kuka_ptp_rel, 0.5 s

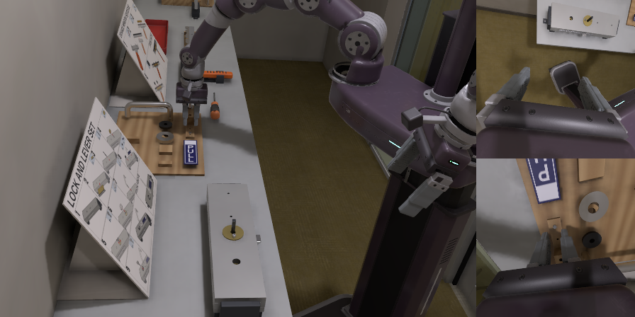R joints 54 61 27 61 1 32 60, 337 -572 62, 1 1 -100, 91 -43 0, 23. L joints 28 1 6 130 30 44 99, 345 252 381, 22 -28 -94, -52 -84 13, 94. Torso joints 876. Base. Camera 971 681 879, -46 -69 -56, -86 50 8

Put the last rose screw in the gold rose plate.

R: PTP_REL {A1 -0.15, A2 1.27, A3 -0.12, A4 -0.91, A5 -0.48, A6 -0.41, A7 0.58}
L: PTP_REL {A1 -0.08, A2 -0.02, A3 -0.01, A4 0.01, A5 -0.02, A6 -0.02, A7 0.10}
